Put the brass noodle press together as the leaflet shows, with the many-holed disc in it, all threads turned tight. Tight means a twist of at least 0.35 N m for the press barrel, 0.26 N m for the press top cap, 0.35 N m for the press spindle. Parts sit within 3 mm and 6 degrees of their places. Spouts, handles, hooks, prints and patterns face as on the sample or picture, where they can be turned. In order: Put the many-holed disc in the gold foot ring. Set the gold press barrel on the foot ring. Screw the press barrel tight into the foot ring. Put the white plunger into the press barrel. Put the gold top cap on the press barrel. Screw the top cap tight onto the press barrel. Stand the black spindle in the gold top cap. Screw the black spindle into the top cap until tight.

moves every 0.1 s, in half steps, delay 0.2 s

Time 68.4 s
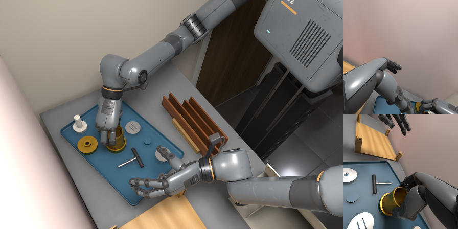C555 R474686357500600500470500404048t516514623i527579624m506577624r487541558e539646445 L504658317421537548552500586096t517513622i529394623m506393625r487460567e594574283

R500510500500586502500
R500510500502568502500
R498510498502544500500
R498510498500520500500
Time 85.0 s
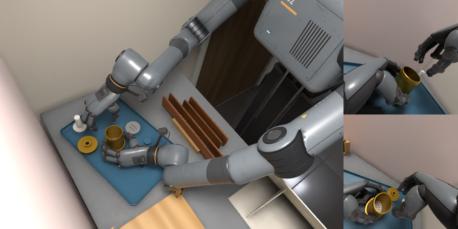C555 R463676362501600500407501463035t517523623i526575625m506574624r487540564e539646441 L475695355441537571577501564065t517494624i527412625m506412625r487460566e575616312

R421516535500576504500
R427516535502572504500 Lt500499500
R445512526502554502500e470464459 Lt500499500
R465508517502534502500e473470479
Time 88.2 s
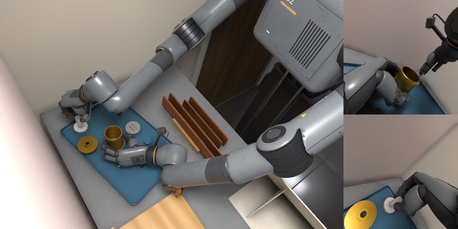C555 R442688372501600500405501532015t517527624i525560625m506558625r487540567e531637427 L475695355442538572578500563048t516486623i526422625m506421624r487458557e574615312

Rt501508498i500495498m500497498r500500497
Rt501509498r500500497
Rt501510497i500494498r500500497
Rr500500497
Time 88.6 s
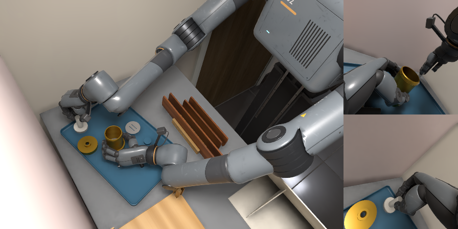C555 R442688372501600500405501532012t517529624i524558625m506558624r487540563e531637427 L475695355442538572578500563048t516486623i526422625m506421624r487458557e574615312

Rr500500497
R500496500t502510498m500496499
R502476498502496500500r500501498
R504454496502492500500i499493498
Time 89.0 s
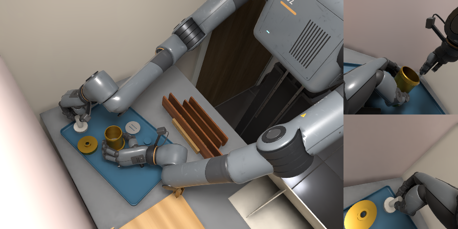C555 R442688372501600500405501532012t516530623i524558625m506558624r487540559e531637427 L475695355442538572578500563048t516486623i526422625m506421624r487458557e574615312

R512428492500480502500t501511497m500496498r500501499
R522410491500468500500r500501499
R537408485500458500500t501513496i499492497m500495497r500501499
R549420478500452500500t502513496m500495498r500501499
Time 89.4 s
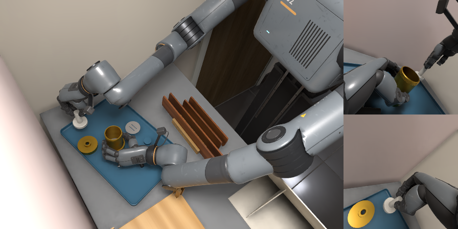C555 R443677370500600500402500521011t517530624i524558625m506558624r487541558e531638429 L475695355442538572578500563048t516486623i526422625m506421624r487458557e574615312

R569452467500452498500r500501499
R586480459500452498500e517520529
R594498453500452498500
R590504455500454498500
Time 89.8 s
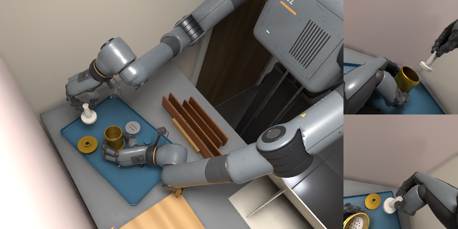C555 R458662364500600500402500481011t517530623i524558625m506558624r486543556e533642438 L475695355442538572578500563048t516486623i526422625m506421624r487458557e574615312

R565508468500466498500
R541510481500478500500
R518506493 Lt506458487r500499500
hold
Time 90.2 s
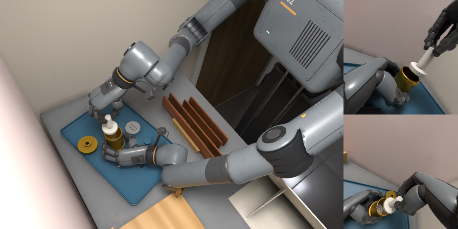C555 R473664356499600501410500456011t517530623i524558625m506558624r486543556e537645441 L475695355442538572578500563048t516486623i526422625m506421624r487458557e574615312

R500500500500500498500
hold
hold
R500500500498500500500
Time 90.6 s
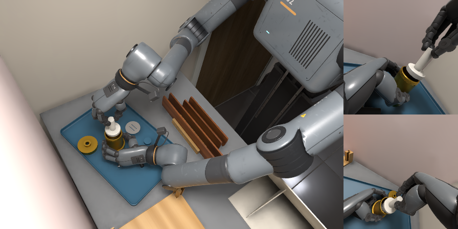C555 R474664356500600501410500455011t517530623i524558625m506558624r486543556e537645442 L475695355442538572578500563048t516486623i526422625m506421624r486457557e574615312

R500502498496500500500
R500504496494500498500
R500506496
R500508498498500500500
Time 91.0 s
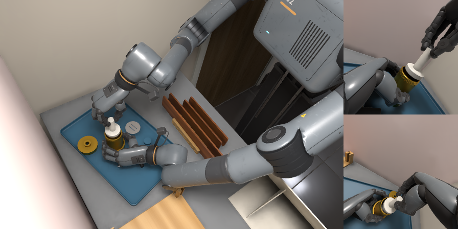C555 R473664356500600499411500455011t517530623i524558625m506558624r486543556e538645442 L475695355442538572578500563048t516486623i526422625m506421624r486457557e574615312

R500508500
R502508500
R502508500
R500508500
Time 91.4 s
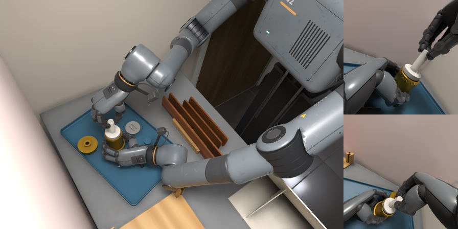C555 R473666355501600497411500455011t517530623i524558625m506558624r486543556e539646442 L475695355442538572578500563048t516486623i526422625m506421624r486457557e574615312

hold
hold
hold
R502508500
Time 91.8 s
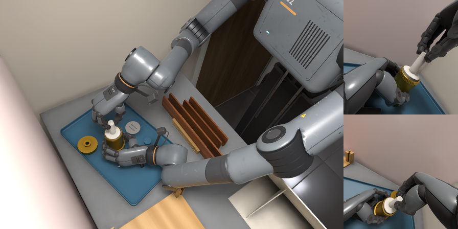C555 R473668355501600497411500455011t517530623i524558625m506558624r486543556e539646442 L475695355442538572578500563048t516486623i526422625m506421624r486457557e574615312

R502522500
R500534500
R500542500
R502542500
R502536500
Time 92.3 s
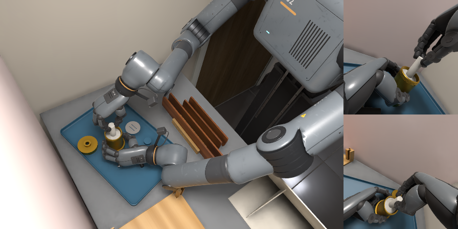C555 R473672355501600497410500455011t517530623i524558625m506558624r486543556e540647443 L475695355442538572578500563048t516486623i526422625m506421624r486457557e574615312

R500524500
R500514500
hold
hold
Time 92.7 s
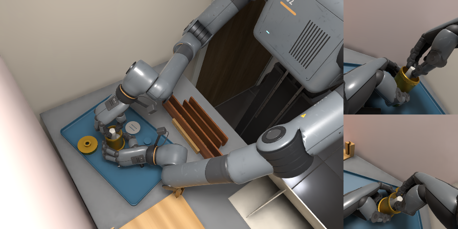C555 R473680355501600497410500455011t517530623i524558625m506558624r486543556e542648443 L475695355442538572578500563048t516486623i526422625m506421624r486457557e574615312

hold
R500488500t501506499i500495499m500498499
R496476502500496500500t500499500i500499500m500499500
R474470507500482500500i500501500m500501500
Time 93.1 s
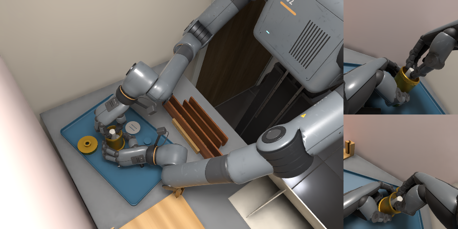C555 R473681355501600497410500455011t517530623i524558625m506558624r486543556e542648443 L475695355442538572578500563048t516486623i526422625m506421624r486457557e574615312

R450472510502464500500t500499500i500502500m500502500
R433498514504452500500t500499500i500503500m500503500
R429528515502450502500t500498500i500503500m500503500
R443558514500462502500t500494499i501511499m500510500r500499504 Lt505459487m500522494
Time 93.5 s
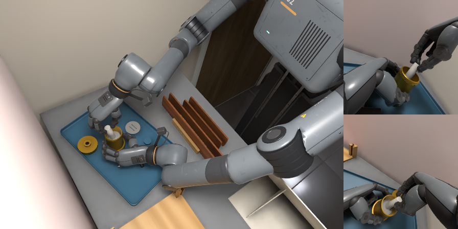C555 R466675357501600499421500439016t517527624i525560625m506560625r486543556e534643445 L475695355442538572578500563048t517486623i526422625m506421624r486457557e574615312

R466574509500476502500t500488500i501515500m500514500r500499505
R482562505500486502500t500484500i502518500m500517500r500499505
R492540502500492500500t500483500i502517500m500517500r500499505
R498518500t500483500i502517500m500518500r500499505
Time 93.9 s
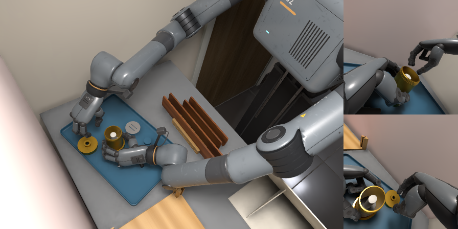C555 R456686359500600500437500422033t517520623i526570625m506570625r487542559e530639445 L475695355442538572578500563048t517486623i526422625m506421625r486457557e574615312

Rt500486500i501514500m500515500r500499504
Rt500493500
Rt500499500
hold
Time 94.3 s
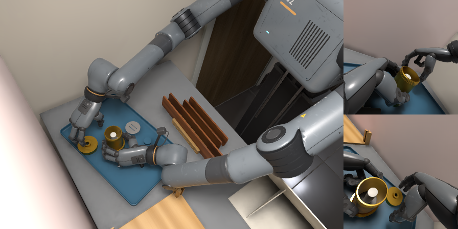C555 R455691359500600500440500420076t517499624i528592625m506592625r487540566e529639444 L475695355441538572578500563048t517486623i526422625m506421625r486457557e574615312

Re508508492
Re521516481
Re525520473
Re521514477
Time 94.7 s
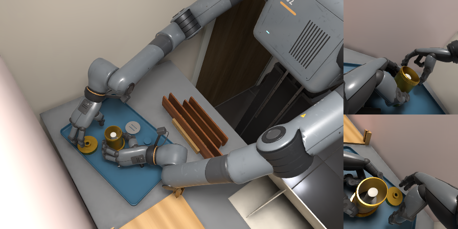C555 R455691359500600500440500420080t517498624i528595625m506595625r487540566e532641442 L475695355441538572578500563048t517486623i526422625m506421625r486457557e574615312

hold
hold
hold
R502506498
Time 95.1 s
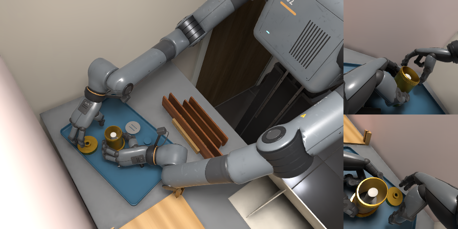C555 R455691359500600500440500420080t517498624i528595625m506595625r487540566e534642439 L475695355442538572578500563048t517486623i526422625m506421625r486457557e574615312

R502514498
R504524498
R504528500500500502500
R504522502
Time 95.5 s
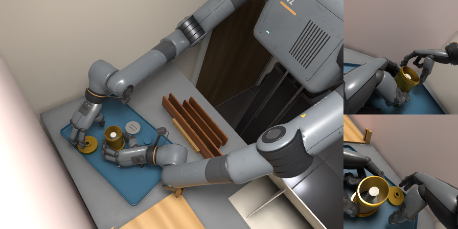C555 R455694359500600500440500420080t517498624i528595625m506595625r487540566e535643438 L475695355442538572578500563048t517486623i526422625m506421625r486457557e574615312

R506514506
R508506510
R509502514
R509500522
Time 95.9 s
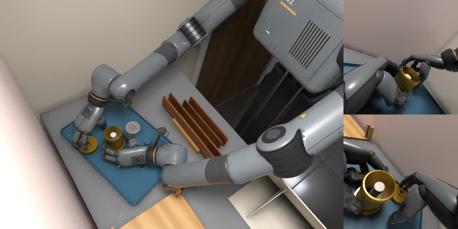C555 R456698360499600500440500420080t517498624i528595625m506595625r487540566e536644439 L475695355442538572578500563048t517486623i526422625m506421625r486457557e574615312

R511500530
R511500534i500499500
R509500534m500499500
R507500526i500498500
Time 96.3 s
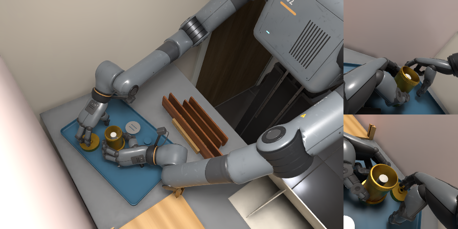C555 R458698365499600500440499420082t517498624i528597625m506596625r487540566e538646443 L475695355442538572578500563048t517486623i526422625m506421625r486457557e574615312

R505500516
R498496504i500497500
R490492490
R483492477
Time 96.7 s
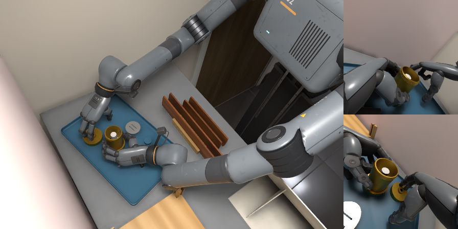C555 R459698370499600500440500420081t517498624i528595625m506596625r487540566e540647448 L475695355442538572578500563048t517486623i526422625m506421625r486457557e574615312

R479494471i500501500
R483498475
R489498482
R494498490
